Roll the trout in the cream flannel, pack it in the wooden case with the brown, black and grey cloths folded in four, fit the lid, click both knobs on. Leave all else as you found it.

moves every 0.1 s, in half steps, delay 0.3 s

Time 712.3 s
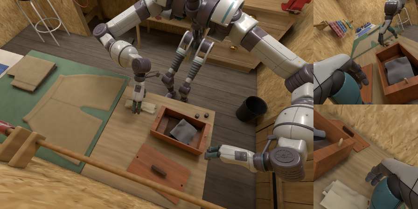C561 R475710361499600498471498404105t521495653i530620655m506620655e408670476 L568676275483598504596517479044t521474653i530410655m506410654e669633352

R494494483
R494496483497500501500
R495498485
R499500491497500501500
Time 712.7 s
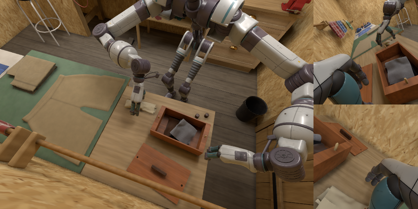C561 R473708357499600495471495404105t521495653i530620655m506620655e408670474 L568676275483599504596517479044t521474653i530410655m506410654e669633352

hold
hold
hold
hold
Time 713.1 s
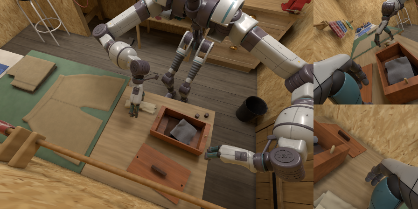C561 R473708354498600493471493405105t521495653i530620655m506620655e408670473 L568676275483598504596517479044t521474653i530410655m506410654e669633352

R505500493t500498500i500502500m500503500
R509502486497500501500t500495500i500506500m500506500
R513502482496500500500t500493499i500504500m500507499
R515502482496500500500i500504499
R512502485495500502500
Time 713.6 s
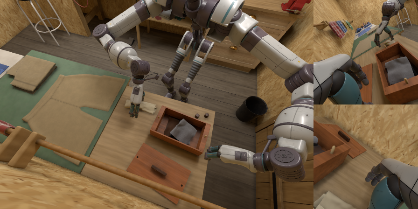C561 R474708353498600493471493405108t521494653i530622655m506622655e409671472 L568676275483599504596517479044t521474653i530410655m506410654e669633352

R508506490495500502500m500501500
R504510495i500501500
R503512499
R499514502
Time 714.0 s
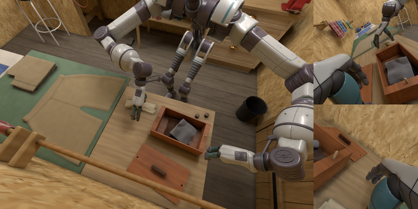C561 R476708350497599489471489405119t521488652i530628654m506628654e411673470 L568676275483599504596517479044t521474653i530410655m506410654e669633352

R499514502e498502506
R500510500e497498503
hold
hold
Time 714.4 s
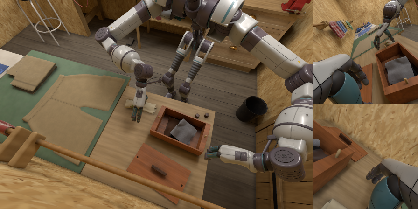C561 R477711350496599489471488405119t521488652i530628654m506628654e411674470 L568676275483598504596517479044t521474653i530410655m506410654e669633351

hold
R500502504
R502504507
R503506510
R504506512
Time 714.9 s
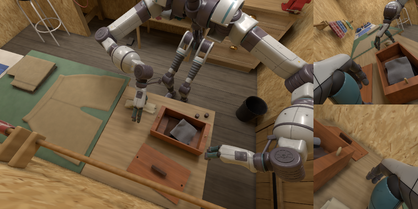C561 R477712350496599489471488405119t521488652i530628654m506628654e411674470 L568676275483598504596517479044t521474653i530410655m506410654e669633351

R506508513
R506506513
R505506515
R505506515
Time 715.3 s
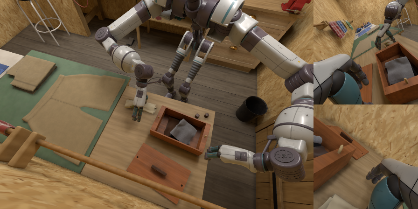C561 R477713352496599489471488405119t521488652i530628654m506628654e411675472 L568676275483598504596517479044t521474653i530410655m506410654e669633352

R505504515
R504502512
R504502512
R503502510
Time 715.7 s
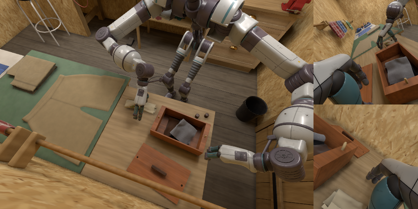C561 R478715355496599488471488405119t521488652i530628654m506628654e411676474 L568676275483598504596517479044t521474653i530410655m506410654e669633351

hold
hold
hold
R502492505t500507501i500496500m500496500
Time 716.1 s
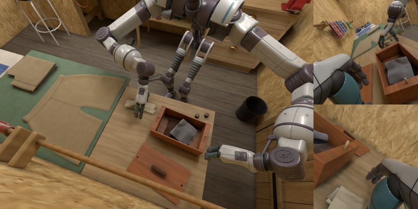C561 R479715357496599488471488405119t521488652i530628654m506628654e411677475 L568676275483598504596517479044t521474653i530410655m506410654e669633351

R503482508t500511501i500492500m500492500
R502478507t500512500i500490500m500490500
R500480504t500511500i500490500m500489500e494484498
R495482502503500499500t500510500i500490500m500489500
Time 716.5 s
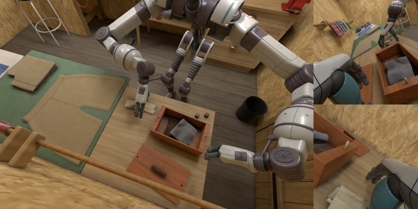C561 R480713358496599489471488405109t521494653i530623654m506624654e410676475 L568676275483598504596517479044t521474653i530410655m506410654e669633351

R490482503505500498500i500490500m500489500
R483486504505500498500t500506500i500494500m500495500
R476486506504500500500t500505500i500494500m500495500
R469486510504500500500t500504500m500495500
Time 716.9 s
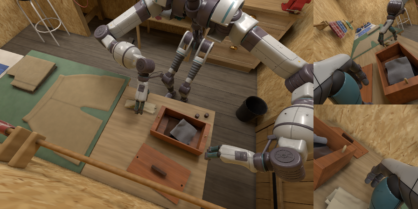C561 R479709359497599490471490405082t521507653i530610654m506610654e409673475 L568676275483598504596517479044t521474653i530410655m506410654e669632352

R466488511505500498500t500504500i500496500m500498500
R463492512505500498500t500501500i500499500
R462496511t500503500i500497500m500499500
R464498510503500499500t500499500i500500501e486482525
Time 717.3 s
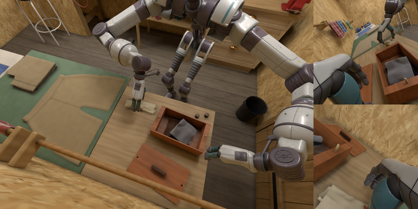C561 R471706361498600494471494404071t521513653i530603654m506605654e407670479 L568676275483598504596517479044t521474653i530410655m506410654e669632352

R471498508503500499500t500499500i500501500
R483498506t500499500i500501500
hold
R500500500502500501500
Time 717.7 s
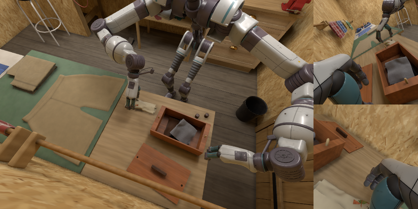C561 R465706363499600496471496404070t521513653i530603655m506604654e404667484 L568676275483598504596517479044t521474653i530410655m506410654e669632352

hold
hold
R498502493t500496500i500504500m500503500
R495502485t500493500i500507500m500507500
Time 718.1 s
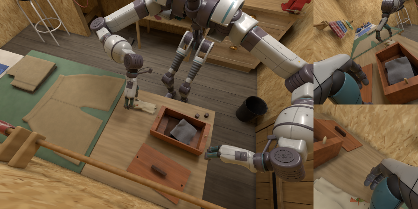C561 R464705364499600497471497404070t521513653i530603655m506604654e404666484 L568676275483598504596517479044t521474653i530410655m506410654e669632352

R494502483498500499500t500490500i500510500m500510500
R494504481t500489500i500510500m500511500
R494506481t500492500i500508500m500508500
R492508482t500495500
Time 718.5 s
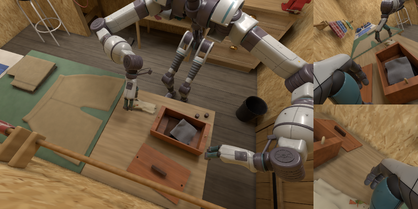C561 R463706361499600496471496404087t521504653i530612655m506612654e404667483 L568676275483599504596517479044t521474653i530410655m506410654e669632352

R491510484
R495510485497500501500
R496512488
R497514490
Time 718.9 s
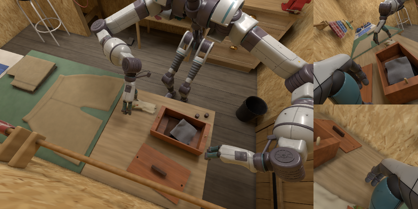C561 R462707357499600496471496404100t521498653i530618655m506618654e405668481 L568676275483599504596517479044t521474653i530410655m506410654e669632352

R500516496
R500520500
R499522502e500504504
R499522502
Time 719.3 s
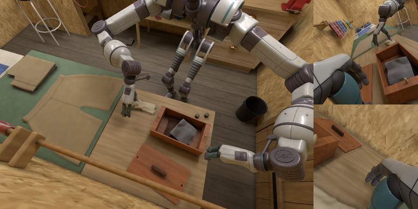C561 R461711355499600495471495404100t521497653i530618655m506618654e406669480 L568676275483598504596517479044t521474653i530410655m506410654e669632352

R501516503
R502512505
R505506508
R508504514
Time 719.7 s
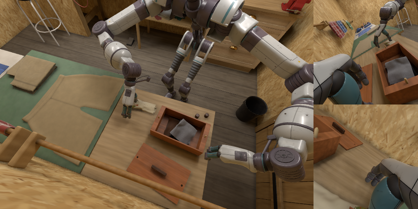C561 R461715356499600495471495404100t521498653i530618655m506618654e406671481 L568676275483598504596517479044t521474653i530410655m506410654e669633352

R509502516
R509502516
R507502515
R506502513
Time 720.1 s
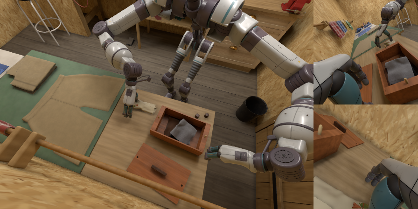C561 R463716359499600495471495404100t521498653i530618655m506618654e406671483 L568676275483598504596517479044t521474653i530410655m506410654e669633352

R505500508
hold
hold
hold
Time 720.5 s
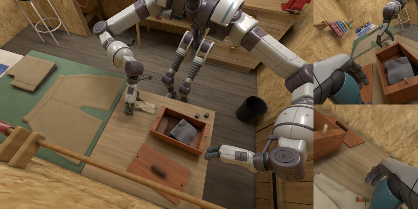C561 R464716361499600495471495404100t521498653i530618655m506618654e406672485 L568676275483598504596517479044t521474653i530410655m506410654e669633352

hold
hold
hold
hold
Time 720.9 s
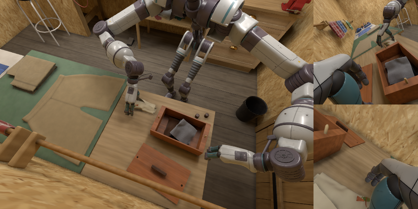C561 R464716361499600495471495404100t521498653i530618655m506618654e406672485 L568676275483598504596517479044t521474653i530410655m506410654e669633352

hold
hold
hold
R506500502
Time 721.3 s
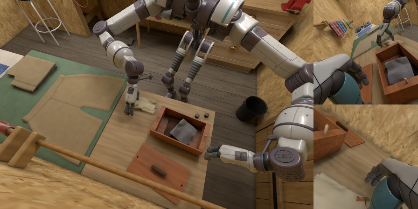C561 R464716361499600495471495404100t521498653i530618655m506618654e406672485 L568676275483598504596517479044t521474653i530410655m506410654e669633352

R511500504
R518500504
R519500505
R521500501
R522500500e503500486
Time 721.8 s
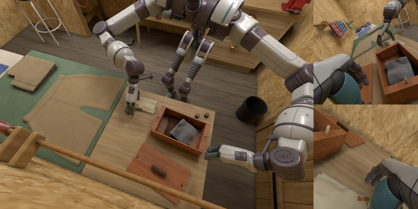C561 R466716361499600495471495404100t521498653i530618655m506618654e406673484 L568676275483598504596517479044t521474653i530410655m506410654e669633352

R524500498e504500482
R526498495e507504481
R526498493e508506479
R528500494
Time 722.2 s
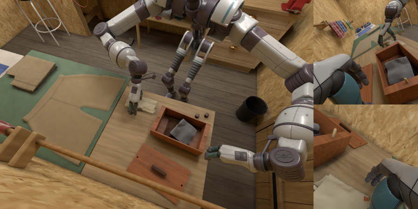C561 R471716362499600495471495404100t521498653i530618655m506618654e407673481 L568676275483599504596517479044t521474653i530410655m506410654e669633351

R528500494
R526500495
R526500495
R527500495
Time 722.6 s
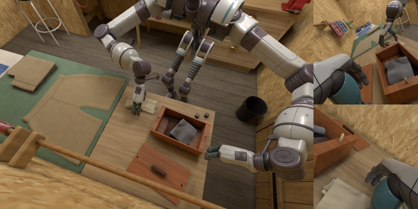C561 R477716360499600495471495404100t521498653i530618655m506618654e409675477 L568676275483599504596517479044t521474653i530410655m506410654e669633351

R526500495
R523500496
R521500495
R519500496
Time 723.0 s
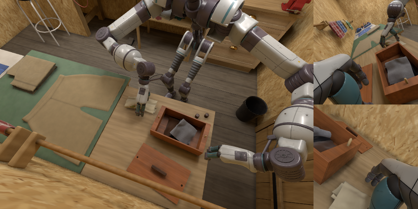C561 R483716359499600495471495404100t521498653i530618655m506618654e412677472 L568676275483599504596517479044t521474653i530410655m506410654e669633351

R516500497
R516500497e504498489
hold
hold
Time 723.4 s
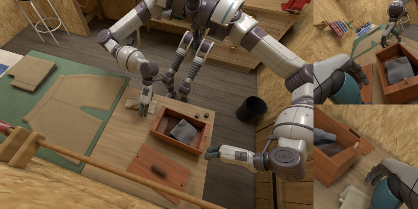C561 R487716359499600495471495404100t521498653i530618655m506618654e414678469 L568676275483599504596517479044t521474653i530410655m506410654e669633351

hold
hold
R498490499t500503500i500497500m500496500
R496480499t500507500i500494500m500493500
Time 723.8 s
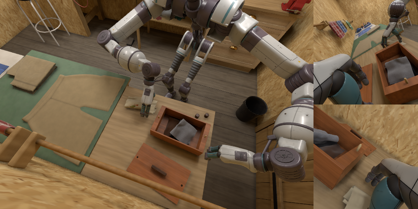C561 R488716358499600495471495404100t521498653i530618655m506618654e414678468 L568676275483598504596517479044t521474653i530410655m506410654e669632352

R494474500502498501500t500510500i500491500m500490500
R490476503t500510500i500490500m500489500
R488482504503498499500t500511500i500490500m500489500
R483490504t500509500i500491500m500495500
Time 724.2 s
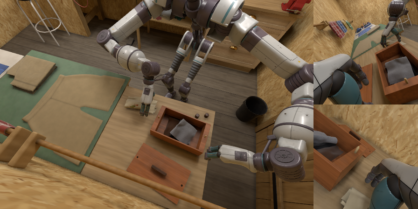C561 R487712358499600495472495404087t521504653i530612655m506611654e413676468 L568676275483598504596517479044t521474653i530410655m506410654e669632352

R476494508503498499500t500503500i500496500m500495500
R468498511503496499500t500503500i500497500e481484527
R465500514503496499500t500501500i500498500m500499500e480482531
R465500514503496499500t501510499i500493499m500497499
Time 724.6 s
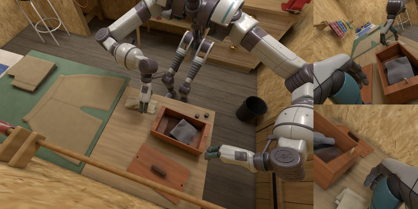C561 R483709360499600497473497404066t521515653i530601655m506601654e411674470 L568676275483598504596517479044t521474653i530410655m506410654e669632352

R472500513503498499500t500501500i500499500m499500500
R482504508503498499500
R490512505
R495520502
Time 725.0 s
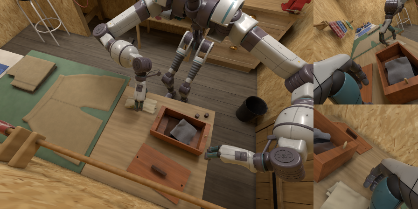C561 R476709362500600499476499403056t522520653i530596654m506598654e408671477 L568676275483598504596517478044t521474653i530410655m506410654e669633352

R497526501m501500500
R497528501
R499528502
R499526502
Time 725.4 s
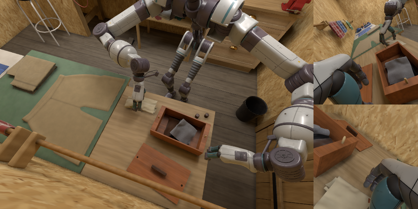C561 R475714363500600500476500403062t521517653i530599655m506599654e407672479 L568676275483598504596517479044t521474653i530410655m506410654e669633351

R500516500
hold
hold
Rt500502500i500498500m500499500
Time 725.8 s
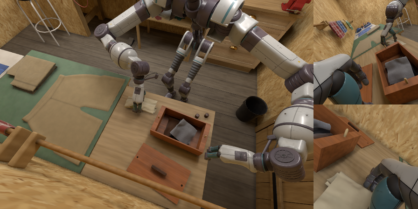C561 R475718363500600500476500403062t521517653i530599655m506599654e408675480 L568676275483598504596517479044t521474653i530410655m506410654e669633351

Rt500505500i500495500m500495500
Ri500495500
Rt500505500i500495500m500495500
Rt500504500i500494500m500495500
Rt500504500i500494500m500495500
Rt500504500i500494500m500495500
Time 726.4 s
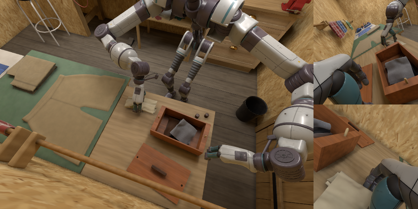C561 R475718363500600500476500403053t521521653i530594655m506595654e408675480 L568676275483598504596517479044t521474653i530410655m506410654e669633352

Rt500505500i500494500m500495500
Rt500501500i500493500m500495500
Ri500492499m500494499
Ri500497499m500494499
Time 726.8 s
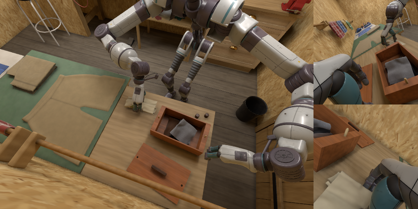C561 R475718363500600500476500403048t521521654i530589655m506591655e408675480 L568676275483598504596517479044t521474653i530410655m506410654e669633351

Rt500504499m500494499
hold
Rt500507499i500496499m500499499
Rt500511499i500494499m500498499
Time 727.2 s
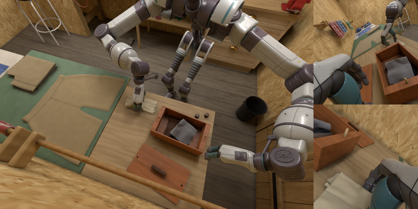C561 R475718363500600500476500403048t521518654i530586655m506587655e408675480 L568676275483598504596517479044t521474653i530410655m506410654e669633352

Rt501513499i500493499m500497499
hold
hold
hold
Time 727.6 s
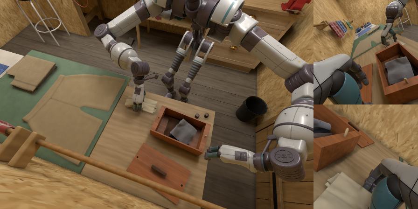C561 R475718363500600500476500403048t521519653i530586655m506588655e408675480 L568676275483598504596517479044t521474653i530410655m506410654e669633352

hold
Rt501509499i500494499m500497499
Rt501510499i500493499
Rt501511499
